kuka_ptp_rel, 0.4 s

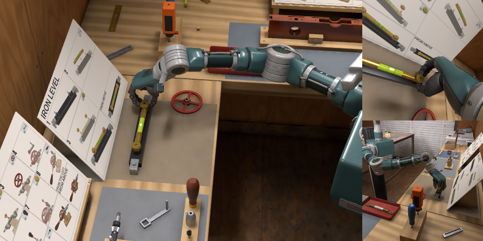R joints 87 16 -72 59 58 -72 33, 745 -28 62, 0 -1 -100, 99 15 0, 28, tips 14 25 124, 24 68 125, 7 68 125, -10 40 61, -22 40 55. Torso joints 564. Base. Camera 28 1102 1426, 31 -60 -74, -89 -45 -1

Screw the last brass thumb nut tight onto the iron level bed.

PTP_REL {A1 -0.13, A2 -1.90, A3 4.68, A4 -12.56, A5 20.64, A6 1.56, A7 -44.60}
GRIP(21.8)
SET_thumb({thumb_x 1.5, thumb_y 4.7, thumb_z 0.7})
SET_index({index_x -1.0, index_y -6.6, index_z 0.1})
SET_middle({middle_x -1.0, middle_y -3.4, middle_z 0.2})
SET_ring({ring_x 0.1, ring_y 0.0, ring_z 4.9})
SET_little({little_x 0.8, little_y -1.1, little_z 5.5})
SET_torso({t1 0.9})
